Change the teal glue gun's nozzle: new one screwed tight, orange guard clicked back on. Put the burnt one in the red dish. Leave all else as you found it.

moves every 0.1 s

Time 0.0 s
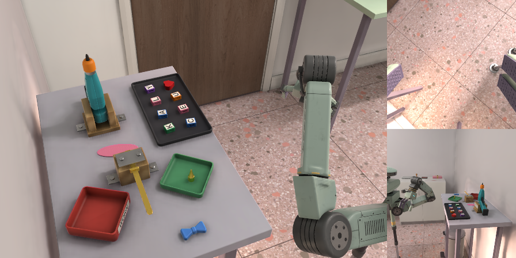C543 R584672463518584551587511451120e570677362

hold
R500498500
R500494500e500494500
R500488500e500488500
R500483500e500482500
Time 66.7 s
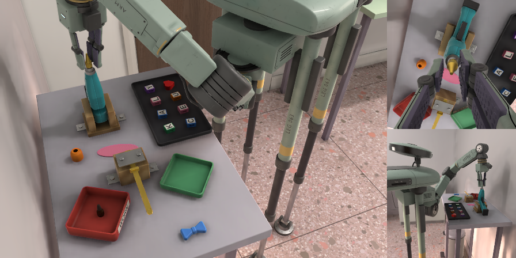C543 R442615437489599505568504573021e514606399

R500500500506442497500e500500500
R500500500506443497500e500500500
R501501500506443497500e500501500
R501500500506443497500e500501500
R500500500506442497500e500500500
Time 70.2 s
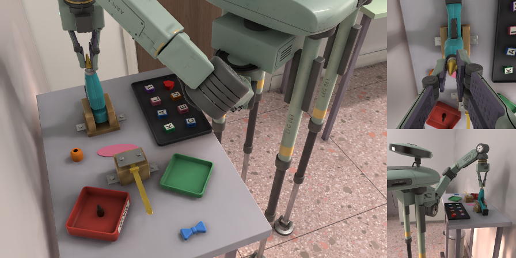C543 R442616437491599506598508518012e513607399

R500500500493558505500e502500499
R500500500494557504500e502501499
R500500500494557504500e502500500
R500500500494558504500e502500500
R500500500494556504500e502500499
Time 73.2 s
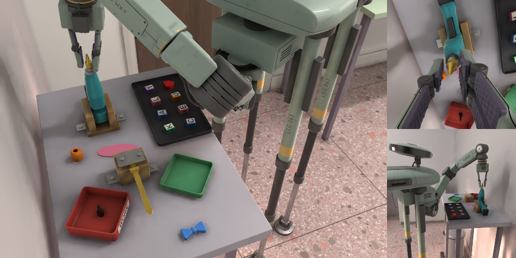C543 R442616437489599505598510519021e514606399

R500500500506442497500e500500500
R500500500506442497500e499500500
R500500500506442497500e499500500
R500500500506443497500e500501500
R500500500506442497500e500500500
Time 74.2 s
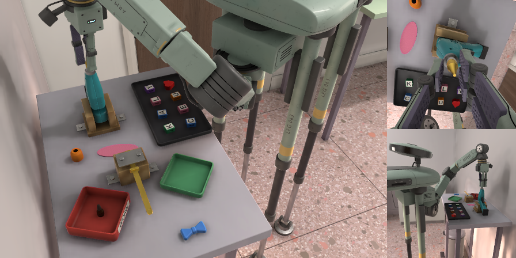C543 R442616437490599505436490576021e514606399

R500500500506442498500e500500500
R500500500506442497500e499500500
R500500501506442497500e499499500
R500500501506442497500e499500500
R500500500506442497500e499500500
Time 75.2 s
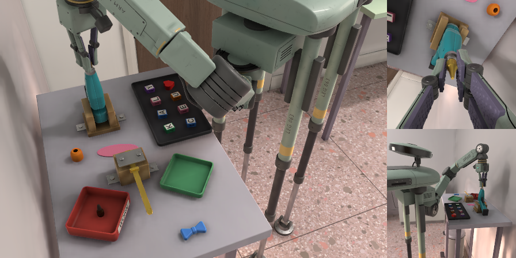C543 R442616437491599505427497431013e513606399

R500500500495544502500e500500500
R500500500494555503500e501500500
R500500500494558503500e501500500
R500500499494558503500e502500500
R500500499494558504500e502500499
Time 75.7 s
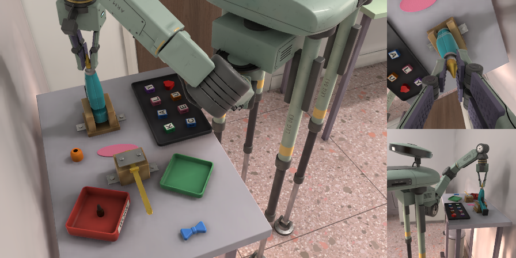C543 R442616437491600505403491523012e513606399

R500500499494557504500e502501499
R500500499494558504500e502501499
R500500499495557504500e501501499
R500500500495558504500e501501498
R500500500494558503500e500501499
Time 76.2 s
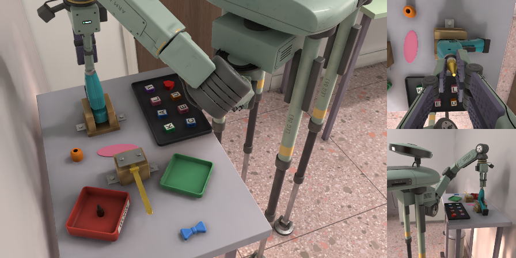C543 R442616437490599505472493596012e513607399

R500500500494557503500e500501499
R500500500494557503500e500501499
R500500500494558503500e501501499
R500500500494557503500e500501500
R500500500494558503500e500501500
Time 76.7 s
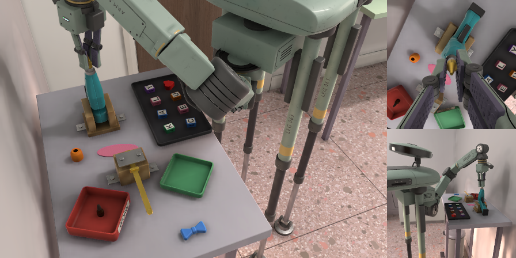C543 R442616437490599506568503573012e513607398

R500500500493558504500e501500500
R500501500493558504500e502500500
R500501500493559504500e501500499
R500501500494558504500e501500499
R500501500494557504500e502500499
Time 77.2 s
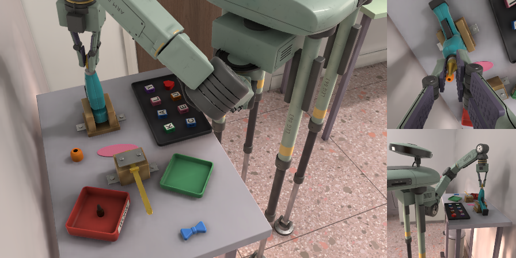C543 R442616437490599506597511478012e512607398

R500501500494558504500e502500500
R500500500494559504500e501500500
R500501500494558504500e501500499
R500501500494557504500e502500499
R500501500494558504500e502500500
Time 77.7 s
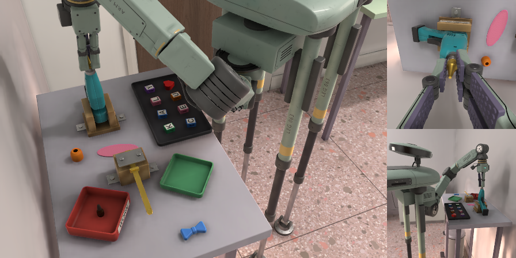C543 R442616437490599505529508404012e513607398

R500501500494558503500e501500500
R500501500495553503500e501500500
R500501500496535502500
hold
hold
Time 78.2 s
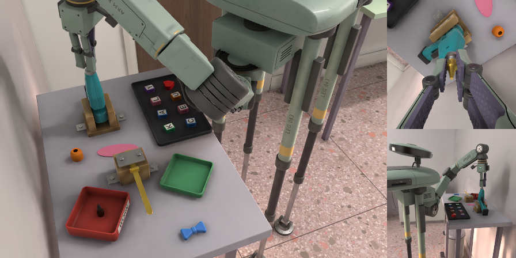C543 R442616437491599506467502405012e512608398

R500500500500500500500
hold
hold
R500500500500500500510
R500500500500500500509
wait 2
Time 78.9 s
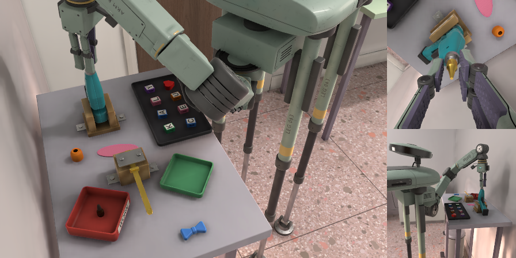C543 R442616437491599506467502405021e512608398

R500500500500496500500
R500500500502477499500e505495502
R500500500504456498500e504496501
R500500500506444497500e502499500
R499500500506442497500e501501500
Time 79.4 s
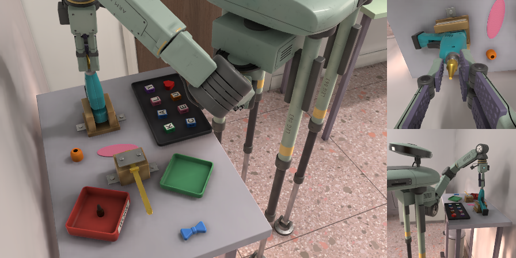C543 R442616437490599506529508405021e514606399

R499500499506443497500e501500500
R500500500506442498500e501500499
R500500500506443498500e501501499
R500500499506443497500e500501500
R499500499506442497500e499500500
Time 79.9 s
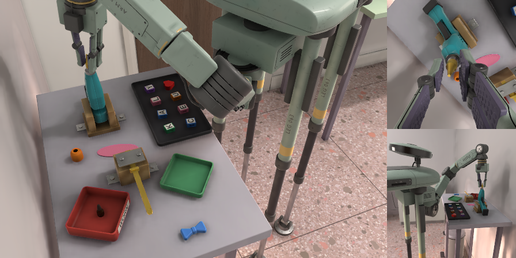C543 R442616437490599505597511478021e514606399

R500500500506443497500e500500500
R500500500506443497500e500500500
R500500500506442497500e500500500
R500500500506441497500e500500500
R501500500506442497500e500501500
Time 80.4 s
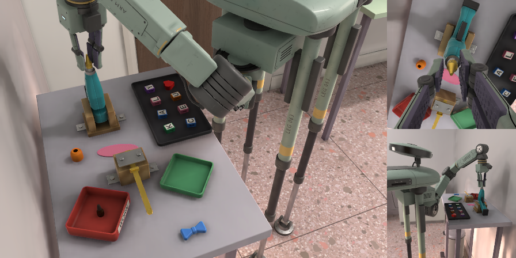C543 R442616437490599505568503573021e514606399

R501499499506442497500e500501500
R500499499506442498500e500500500
R500500500506443498500e499499500
R500500500506443497500e499500500
R501500500506442497500e498500500
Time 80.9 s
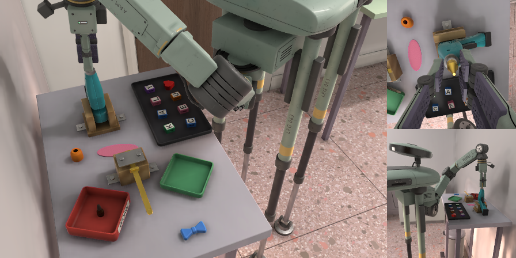C543 R442616437490599505472492596021e514606399

R501500500506442497500e499500500
R500500501506442497500e499500500
R500500501506443497500e499500500
R500500501506443497500e499500500
R500500500506442497500e500500500
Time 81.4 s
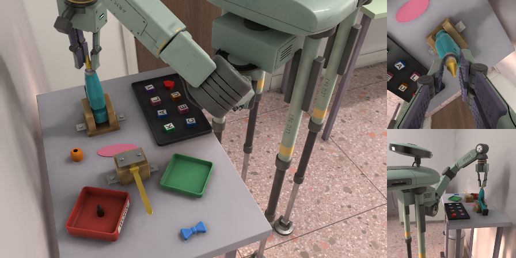C543 R442616437490599505403489523021e513606399

R500500500506442497500e500500500
R500500500506442497500e500500500
R500500500506442497500e500501500
R500500500506446497479e500501500
R500500501504465498500
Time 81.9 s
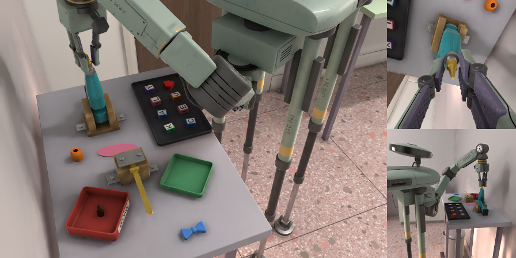C543 R442616437491599506427497432018e513607399

R500500501501490500500
R500500500497520501500e498502499
R500500500495544502500e497502499
R500500500494556503500e500500500
R500500499494558503500e501500500
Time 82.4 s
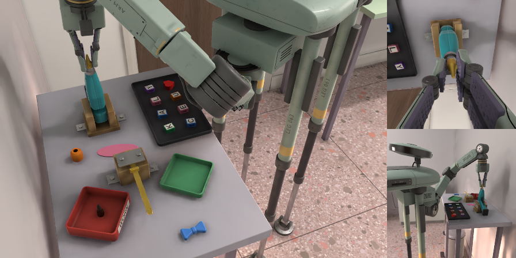C543 R442616437491599505402492482012e513606399

R500500499494558503500e501500500
R500500499494558504500e501500499
R500500499494558504500e502500499
R500500499494558504500e502501499
R500500499494558504500e502501499
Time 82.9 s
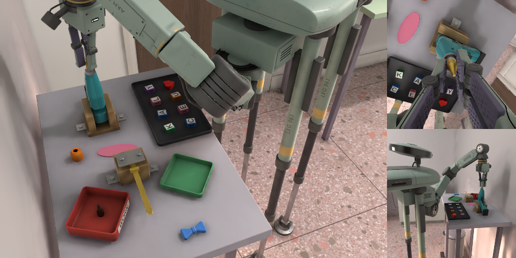C543 R442616437491599505435491576012e513606399

R500500500494557504500e501502498
R500500500494558504500e501502498
R500500500494557504500e501501499
R500500500494558503500e501501499
R500500500494558503500e500501499
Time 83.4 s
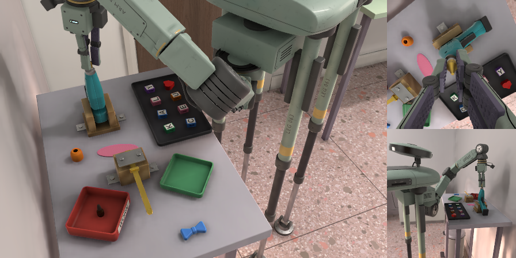C543 R442616437490599505533499594012e513607398

R500500500494558503500e500500500
R500500500494554503500e500500500
R500500500496535502500
R500500500498513501500
R500500500499503501500
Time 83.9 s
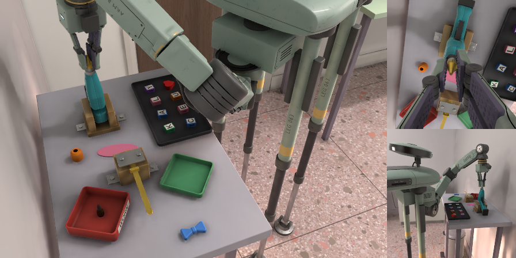C543 R442616437490599506582505558012e512608398

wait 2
R500501500
R500503500499503501500e504499500
R500503500497522502500e503500499
R500503500495544503500e501502498
R500503500494556504500e500502498
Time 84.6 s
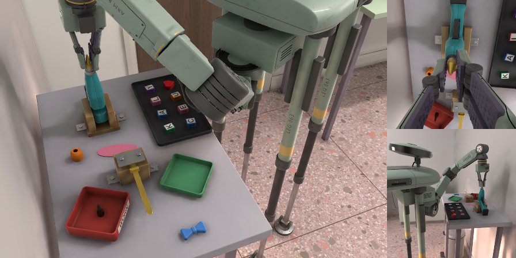C543 R442616437490599506595508529012e512608398

R500503500494554503500e501501499
R500503500496536502500
R500503500498514501500
hold
hold
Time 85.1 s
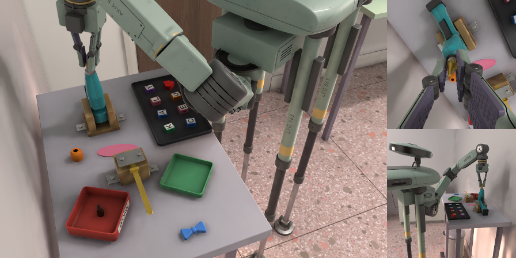C543 R442616437490599506597511479012e512608398

R500503500497524502500e503501499
R500503500495547503500e503501499
R500503500494559504500e503501499
R500503500495555503500e502501499
R500503500497536502500
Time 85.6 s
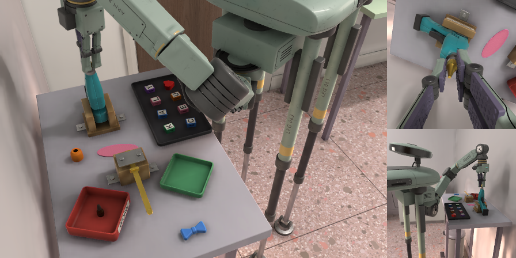C543 R442616437490599505560510421013e512608398

R500503500499516501500
hold
Re503500499
hold
hold
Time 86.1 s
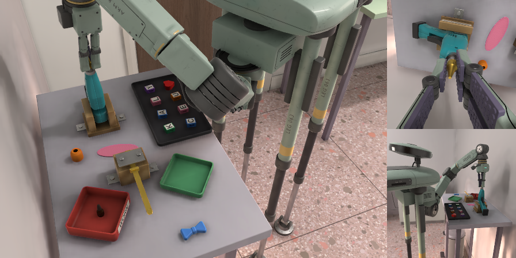C543 R442616437490599505549509414012e512608398

R500502500498524502500e501502498
R500503500495547503500e501502498
R500503500494557503500e501501499
R500502500495556502500e501501499
R500502500497537501500
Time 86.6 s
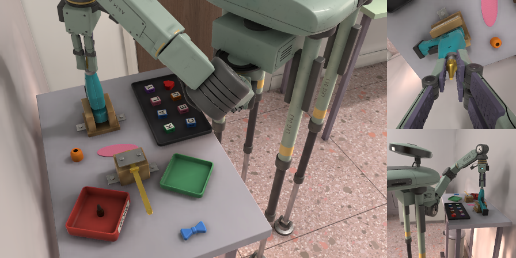C543 R442617437490599505482503402013e513607398

hold
R500502500
hold
hold
R500501500e504498501
R500500500500501500516
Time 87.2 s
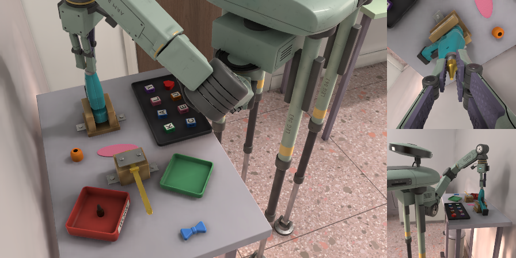C543 R442617437491599505469502405012e512607398

hold
hold
hold
hold
hold
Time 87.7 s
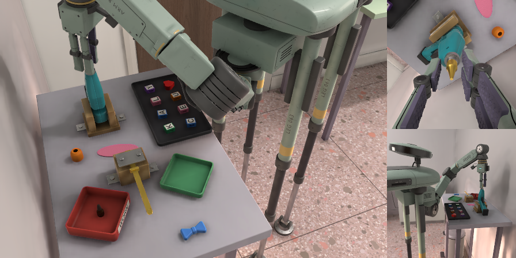C543 R442617437491599505468502405028e513607399

hold
hold
R501490500501498504515
R501480499503497508500e505502497
R500472494504495511500e504503496
R497471486504493512500e507502497
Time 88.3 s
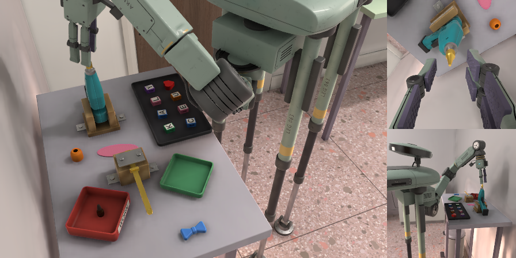C543 R442608436479597509473503404043e514608398

R492482471502490508500
R487497458501488502500
R484515453500487499500
R485529456499487498500
R489541466498489497500
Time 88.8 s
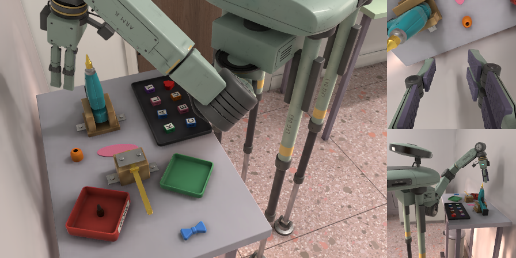C543 R435612415475597505494503400043e516611395

R492548475499490496500
R494554483499491496500
R496555488499493496500
R498555493499494496500e509520488
R499552496499495497500
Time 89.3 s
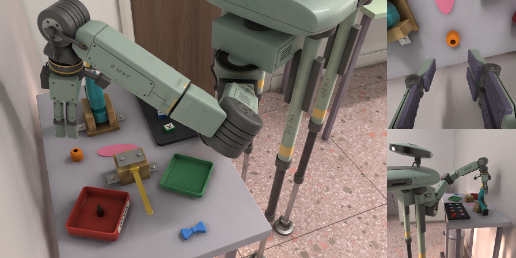C543 R433640408482598500508501400043e520622388

R500541498499497498500
R500529500500498498500
R500515501
hold
hold
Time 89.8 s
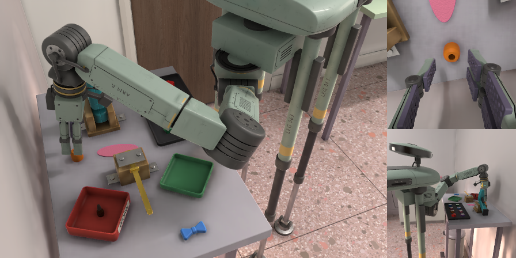C543 R432651408484599499511500401043e521628385

hold
R500510500500500500497
R500520500
R500526500
R500523500
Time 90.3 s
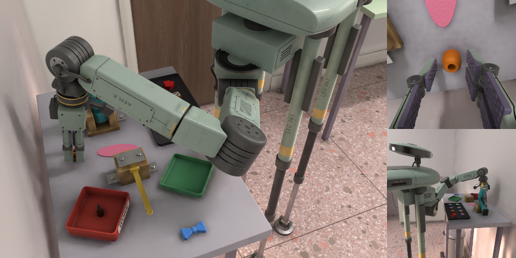C543 R433659408484599499511500401040e522631384

R500514500
R500505500
hold
R500500500500500500460
hold
hold
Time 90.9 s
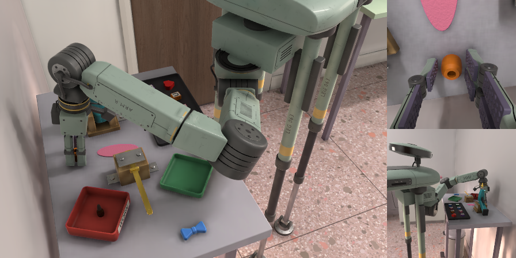C543 R432661408484599499511501401034e523633383

hold
hold
hold
hold
hold
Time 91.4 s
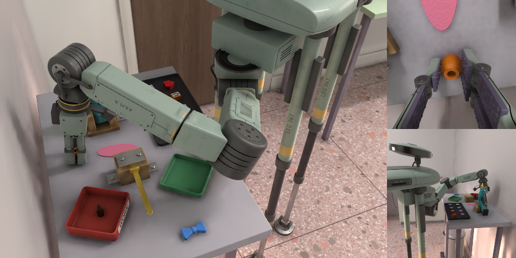C543 R432661408484599499511501401026e523633383

hold
hold
R500490500
R500479500
R500465500500500501500
